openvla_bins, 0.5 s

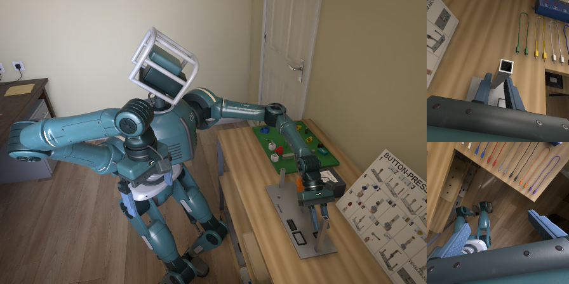R -147 125 686, 4 83 56, -57 48 -67, 110. L 363 282 969, 15 98 -14, -98 14 -13, 25. Base. Camera 916, -4 -83 -56

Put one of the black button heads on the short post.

128 128 128 128 128 128 255 120 67 134 132 122 124 58 128 128 128
